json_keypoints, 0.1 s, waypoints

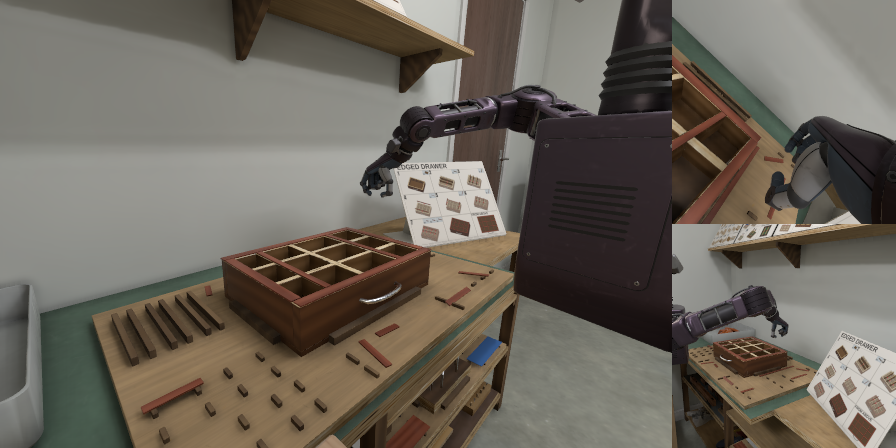R 534 -47 194, 0 0 -100, 97 23 0, 17, tips 14 18 91, 14 60 92, 5 36 62, -8 34 55, -18 33 50. Base. Camera -73 465 322, 82 -52 -25, -54 -84 0
{"arm": {"points": [533.4, -46.8, 313.5, 515.6, -50.9, 193.5, 552.0, -42.5, 193.6], "thumb": [13.8, 18.4, 90.7], "index": [13.8, 60.3, 91.7], "middle": [5.4, 36.3, 62.1], "ring": [-8.1, 33.6, 55.5], "little": [-18.1, 32.6, 50.0]}, "base": [0.0, 0.0, 0.000]}

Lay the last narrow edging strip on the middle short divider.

{"arm": {"points": [535.3, -46.8, 293.6, 517.5, -50.9, 173.8, 550.2, -42.9, 173.4], "thumb": [13.8, 21.4, 89.7], "index": [13.8, 57.3, 90.7], "middle": [5.4, 36.3, 61.1], "ring": [-8.1, 33.6, 55.0], "little": [-17.6, 32.6, 49.8]}, "base": [0.0, 0.0, 0.001]}
